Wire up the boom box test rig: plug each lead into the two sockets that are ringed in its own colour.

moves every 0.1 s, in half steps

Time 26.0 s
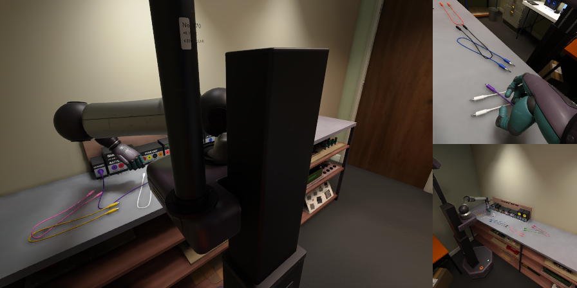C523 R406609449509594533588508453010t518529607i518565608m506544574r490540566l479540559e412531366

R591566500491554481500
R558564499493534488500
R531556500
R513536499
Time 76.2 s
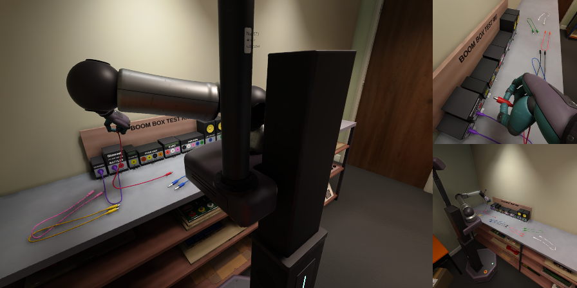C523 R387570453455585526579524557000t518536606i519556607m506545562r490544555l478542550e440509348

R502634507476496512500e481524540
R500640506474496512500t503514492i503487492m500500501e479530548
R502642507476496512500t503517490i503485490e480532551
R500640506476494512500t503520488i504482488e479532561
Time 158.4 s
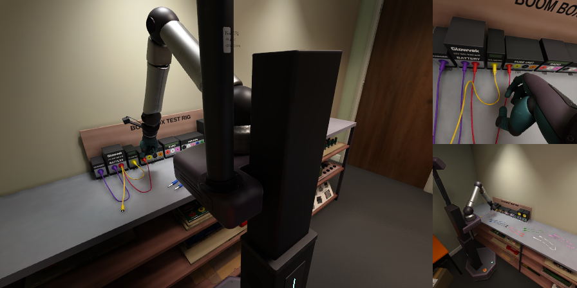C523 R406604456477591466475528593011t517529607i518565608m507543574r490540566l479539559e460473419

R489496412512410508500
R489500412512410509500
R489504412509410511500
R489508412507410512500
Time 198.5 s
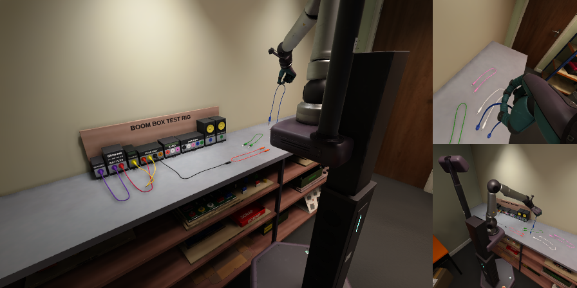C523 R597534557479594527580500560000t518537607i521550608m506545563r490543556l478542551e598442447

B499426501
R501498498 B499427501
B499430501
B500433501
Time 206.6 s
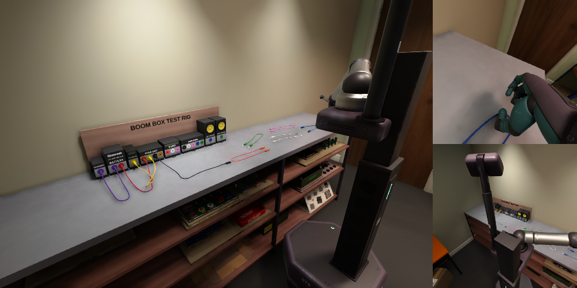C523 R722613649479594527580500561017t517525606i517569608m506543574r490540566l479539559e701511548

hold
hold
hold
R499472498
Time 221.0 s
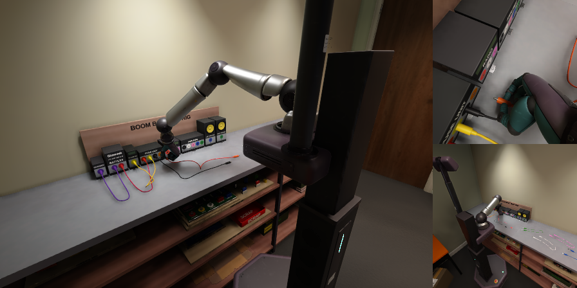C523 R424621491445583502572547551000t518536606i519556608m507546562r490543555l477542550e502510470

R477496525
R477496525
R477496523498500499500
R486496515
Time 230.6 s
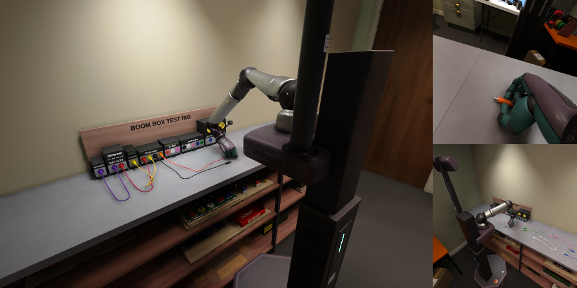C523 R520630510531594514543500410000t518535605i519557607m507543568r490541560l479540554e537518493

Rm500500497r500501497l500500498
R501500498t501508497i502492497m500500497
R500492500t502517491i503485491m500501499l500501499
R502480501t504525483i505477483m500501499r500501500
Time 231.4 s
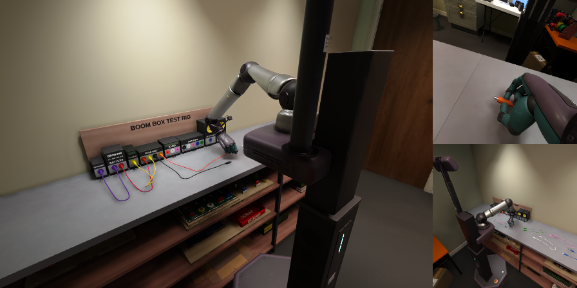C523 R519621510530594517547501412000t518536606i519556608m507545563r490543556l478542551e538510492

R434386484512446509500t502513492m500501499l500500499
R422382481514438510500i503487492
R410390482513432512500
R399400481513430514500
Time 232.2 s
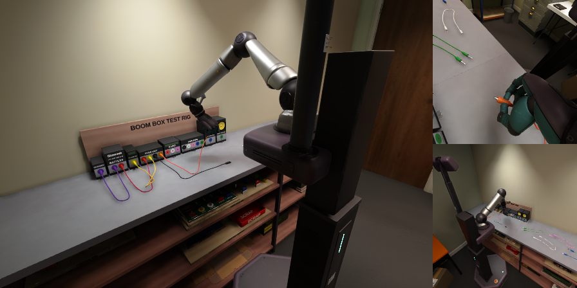C523 R485590506492592539592522468000t518536606i519556608m507546562r490543555l478542550e528483476

R366482481503430519500
R368504475503428521500t501515492i503486491m500499501r500500501l501500501
R378538469501428521500
R392566464499428520500t502516491i504485490
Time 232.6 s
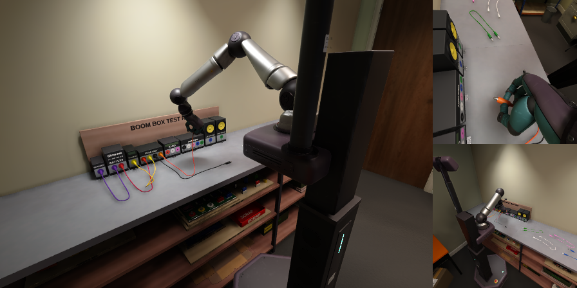C523 R461589502467589532594533507000t518536606i519556608m507545562r490543556l478542550e522484474

R403588461495430519500t503519488i504482488
R409598461493432519500t503522486i505480486
R415598469493440517500t503524483i505478483
R420596481494450515500t504526481i506476480
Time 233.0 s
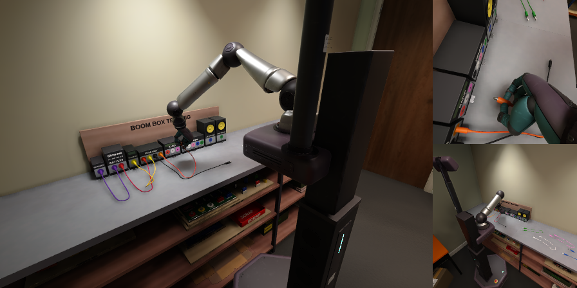C523 R444604495449585512581542541000t518536606i519556608m507545563r490543556l478542551e516494476

R432588498495466509500t504527480i506475479
R444578514497482505500
R461560523499492504500
R473542522
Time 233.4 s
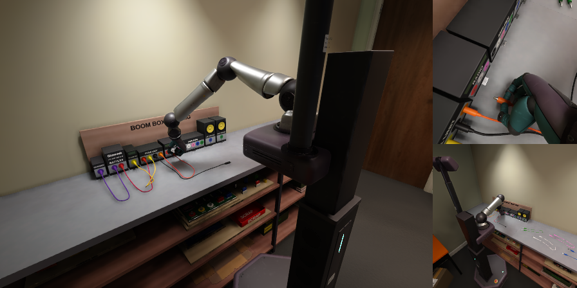C523 R432618495445583502572546552000t518537606i519556608m507545563r490543556l478542551e511507477

R488524515
Rt503523483i505477482m500500499
Rt503520487i505480486m500501498r500501498l500500499
Rt502516490i503484489
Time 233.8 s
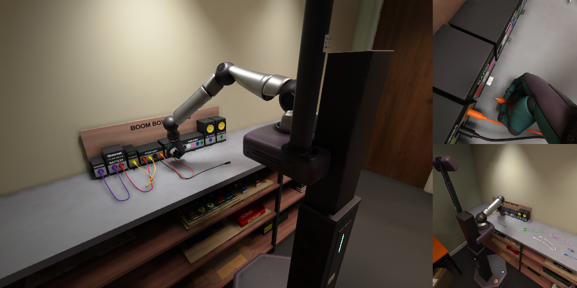C523 R430621497444583502571547552000t518536606i519556608m507545562r490543556l478542550e509511477

Rt502513493i503487492
Rm500500501r499500500
R501498502
R495496511498502499500
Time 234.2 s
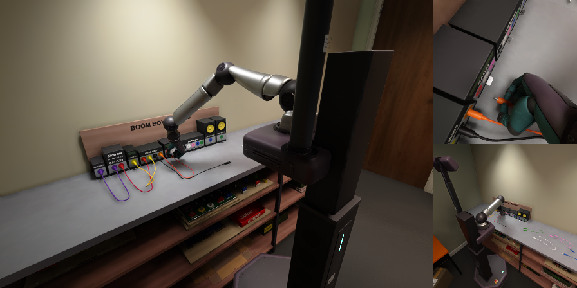C523 R430621498444583502571547552000t518536606i519556608m507546562r489544555l478542550e509511477

R488494520
R483494526497502497500r501500501l500500501
R483494526497502497500
R488496520
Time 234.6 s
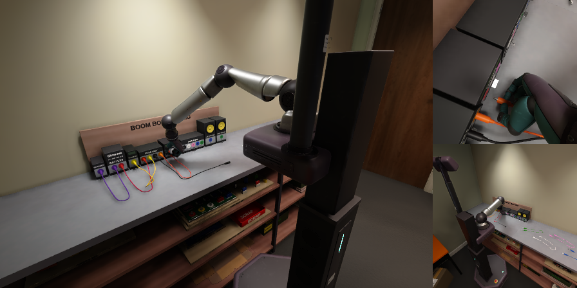C523 R428621501445584501572547551000t518536606i519556608m507546562r490543555l477542550e509514477

hold
hold
hold
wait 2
R501498502498502499500
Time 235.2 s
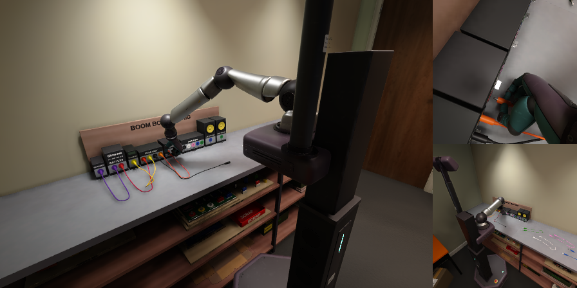C523 R427621503446584501573547550000t518536606i519556608m507546562r490543556l477542550e508515477

R498500506
R498500508498502499500
R498498508
R498498506
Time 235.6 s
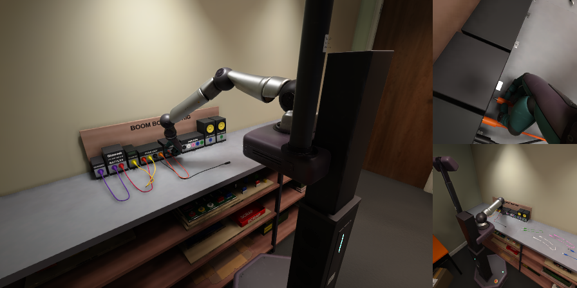C523 R426621504446584500574547549000t518536606i519556608m507546562r490543556l477542550e508517477

R496496507500502500500
R495496509498506499500
R495496509497510497500
R497494512495512497500t502515492i503486491m500499501l501500500
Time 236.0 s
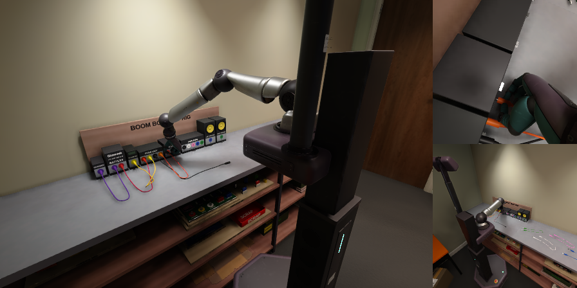C523 R425621505447585501576547546000t517536606i519556608m507546562r490543556l477542550e507518476

R497496512495512497500t503518489i504483488
R494496515496510499500t504520487i505481486
R494496515496508499500t505523485i505479484
R493496517498506499500t506525482i506477481
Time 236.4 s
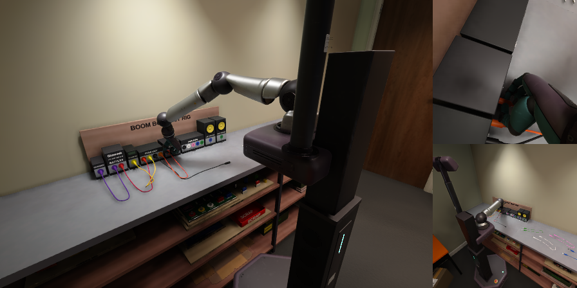C523 R424620506448586502579547540000t516536606i519556608m507545563r490543556l478542550e506521475

R493496519498506499500t506527480i506475479
R493496519
R495496519498504499500
hold
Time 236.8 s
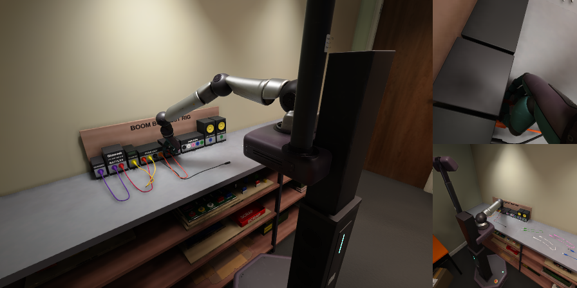C523 R424620507449586502580547538000t515537605i519557608m507545563r490543556l478542550e504523474

R495496517500500500500
R499498510506492502500
R503498503509484505500
R506500500509482506500
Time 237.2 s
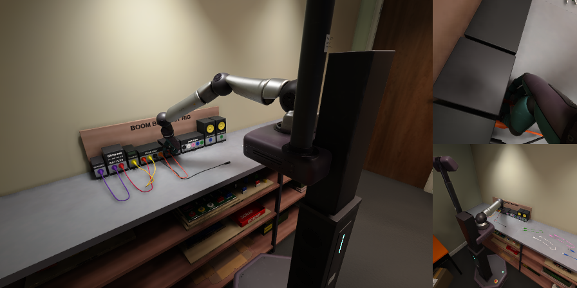C523 R424621507448585502577546543000t515537605i519557608m507545563r490543556l478542550e505522475

R507500498507486506500
R506500500503492503500
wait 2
Rt504521486i505479485
Rt501508496i501492496
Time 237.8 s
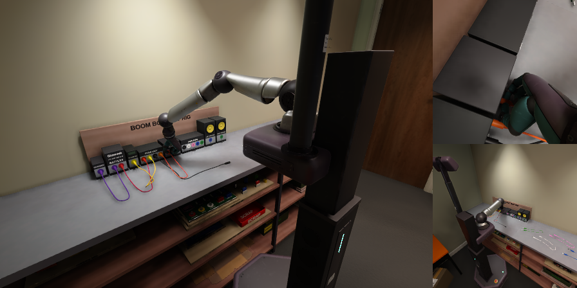C523 R424621507446584501574547548000t516537606i519556608m507545563r490543556l478542550e506519476

Rt500499500i500501500
Rt500497500i500503500
Rt500496500i500505500
Rt501493500i499508499m500499505r500498503l500498503
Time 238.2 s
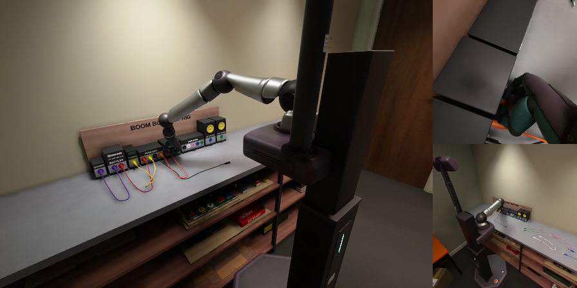C523 R424621507446584501575547548004t516533606i518559608m507545563r490543556l478542550e507520476

Rt501493501i499506500m500498507r500496505
Rt501497501i499503500m500499509r500499505l501498506
Rt501500500r500499503l501499503
Rt501502500m499501504r500500502
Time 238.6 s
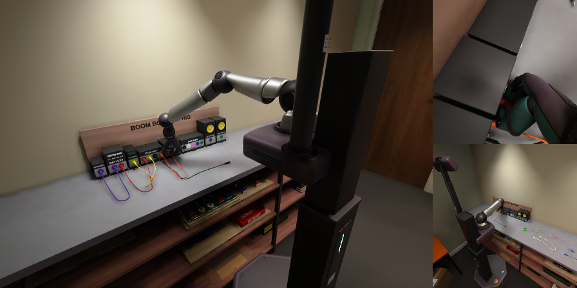C523 R424621507446584501574547548011t517528607i517565608m507543572r490541561l479540556e507520476

R504496499r500500502l500500502
R508488500t500501500r500500502
R516474500m500500501r500500502
R533452492501494498500r500500502l500500502
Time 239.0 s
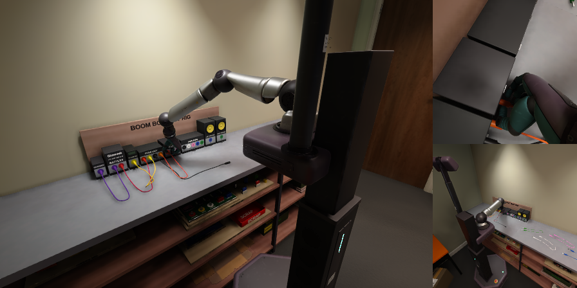C523 R425619507446584501574547548010t518529606i517565608m506544573r490541564l478540558e507518477

R554436484503488497500r500500502e540418513
R583426477505476495500r500500502
R610432478506468493500
R632448501508462492500
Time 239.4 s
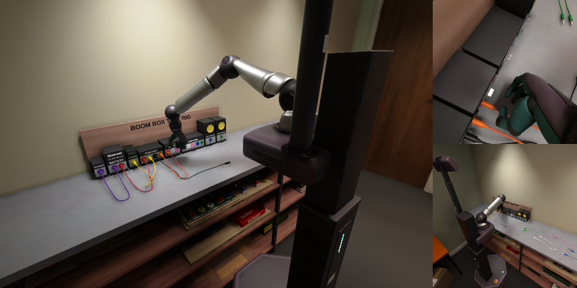C523 R436609504448586497570544557010t517530606i517565608m506543574r490541566l478540559e517502479

R644468526508462492500
R649482548508462492500
R649486555508462492500
R648488557510462492500
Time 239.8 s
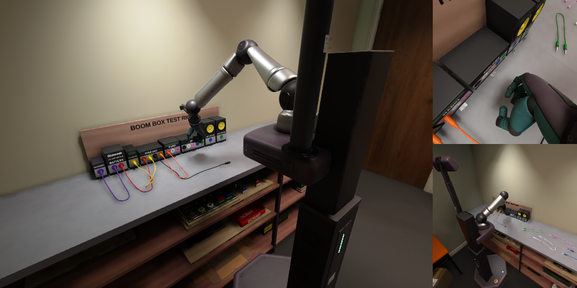C523 R461604510454588491557537573010t517529606i517565608m506543574r490541566l478540559e535489483

R648488557510462494500
R650490559510462494500
R648490559509462496500
R648492559511462497500
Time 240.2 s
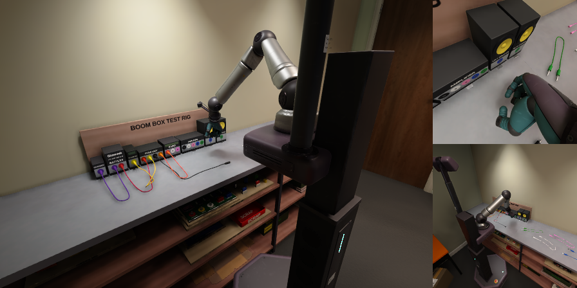C523 R485603519459590486540531586010t517529606i517565608m506543574r490541566l478540559e553481483

R648494559511462497500
R648498559511464497500
R648500559513462497500
R646504558513462499500e588496489
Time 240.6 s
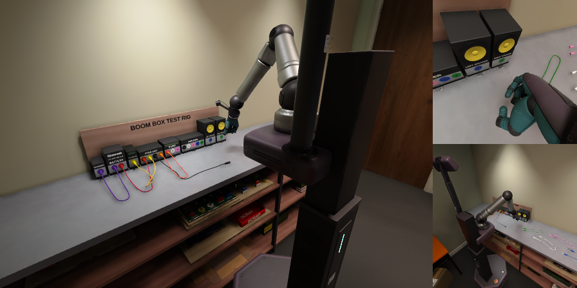C523 R510602529464592484520524595010t517529606i517565608m506543574r490541566l478540559e569477481

R648506557513462499500e573500489
R648508559512462501500e548500492
R648508559512462501500e525504499
R646510558512462501500e525516507
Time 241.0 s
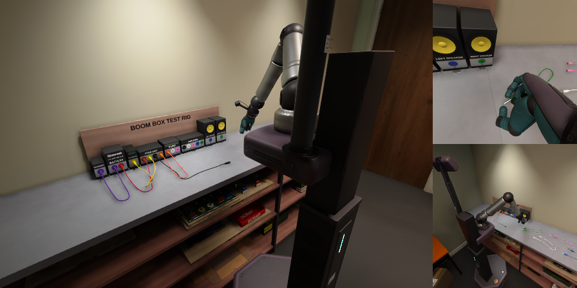C523 R535604540468593483498518598010t517529606i517565608m506543574r490541566l478540559e578477480

R646514558512462503500e538532514
R646518556512464503500
R646518556512462503500
R645520556512462503500
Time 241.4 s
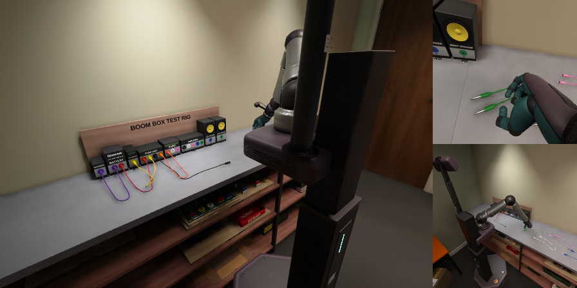C523 R560607550470594482476511597010t517529606i517565608m506543574r490541566l478540559e586484482

R646520558511462505500
R646520558511462507500
R643522555511464507500
R630534549509466506500
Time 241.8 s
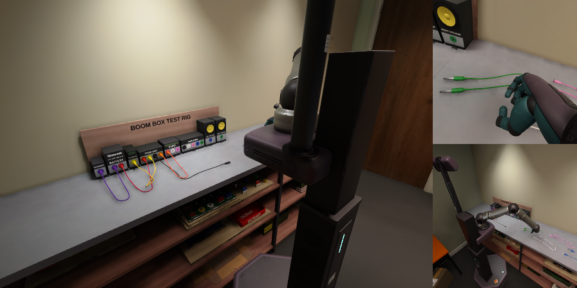C523 R584610560471594481455504589010t517529606i517565608m506543574r490541566l478540559e597500486

R607548539509472505500
R570556525506482502500
R534552511
R510532503502498501500
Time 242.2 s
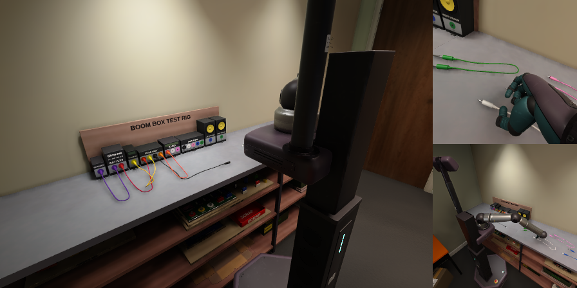C523 R599619565472594480444500583010t517529606i517565608m506543574r490541566l478540559e603521488

hold
hold
hold
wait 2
R497498497
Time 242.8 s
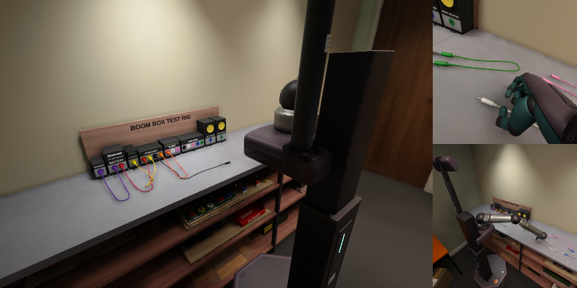C523 R599621565471594481444500583010t517529606i517565608m506543574r490541566l478540559e603523488

hold
R497500497
hold
R499498498
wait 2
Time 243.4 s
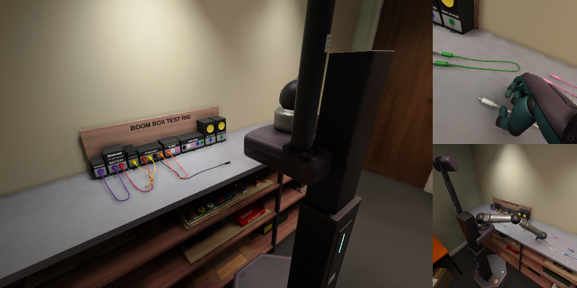C523 R598621565472594481444500583010t517529606i517565608m506543574r490541566l478540559e603523488

R483508485
R467518475500498500500e487480503
R461528469e490486506
R467532475
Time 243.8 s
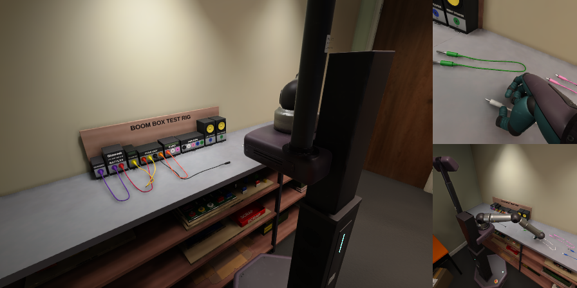C523 R594625562472594480443500582010t517529606i517565608m506543574r490541566l478540559e602521488

R480534482
R488534491
R495522495
R499510498
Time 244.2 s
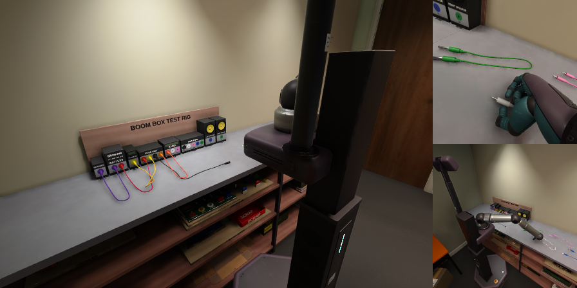C523 R592629561472594481443500582010t518529606i517565608m506543574r490541566l478540559e602523489

hold
hold
Rt500505500i501495500
hold
hold
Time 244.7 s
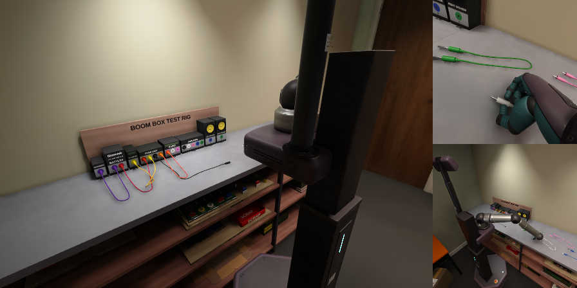C523 R592630561472594481443500582004t518533606i518561608m506543574r490541566l478540559e602523489

Ri500495500
Ri500495500
Rt499497500
Rt499498500i500500501
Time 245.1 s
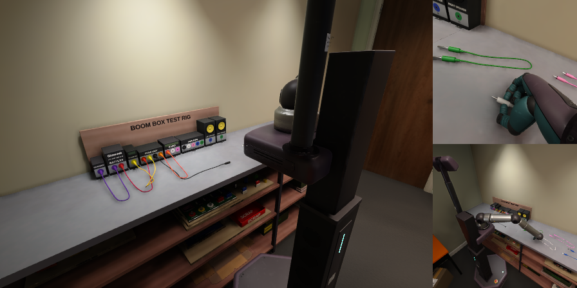C523 R592630561472594481443500582003t518533606i518557608m506544574r490541566l478540559e602523489

Rt500501499i500499499m500500499r500500499
Rt500504499i500497498m500500497r500500497l501500498
Rt500506498i501495497
Ri501495498m500500497r500500497l501501497
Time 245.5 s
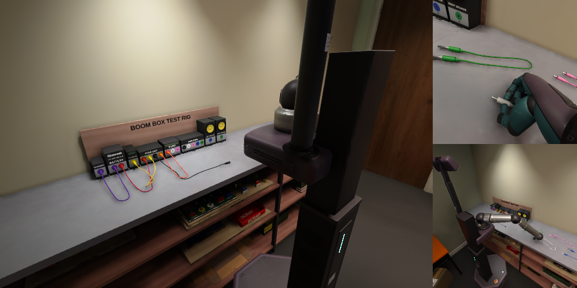C523 R592630561472594481443500582000t518535605i519556606m506544571r490540563l479540557e602524489

Rm500500497r500500497
Rt500505499i501495499m500500497l500500498
Rm500500497r500500497l500500498
Rm500500497l500500498
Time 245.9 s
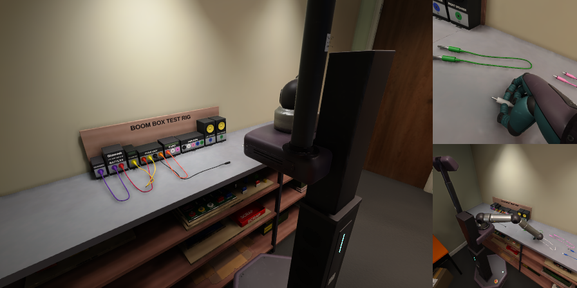C523 R592630561472594481443500582000t518535606i519556607m506544568r490540560l479540555e602523489

Rm500500497r500500497l500501498
R501500496t501508496i501493496m500500497r500501498l500501498
R501492496t502517491i503485490m500501499
R499478496t503526483i505477482r499502499
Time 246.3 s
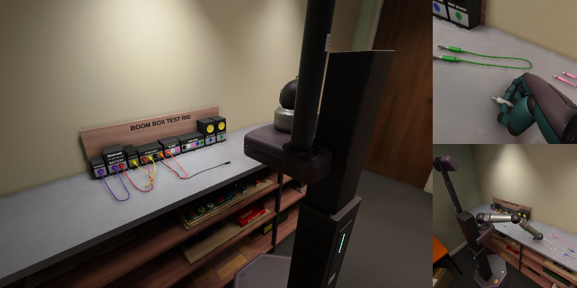C523 R592629561472594480443500582000t518536605i519555607m506544565r491541558l479541552e602523489

R495454495500502500500m500501499r499501499l500500499
R488430491500506500500t503522486i505479485m500501498r499501498l500501498
R467406477498520501500t502517489i504482488m500500497r500501498
R442392462494534500500t502513492i503486491m500501497r500501498l500501498
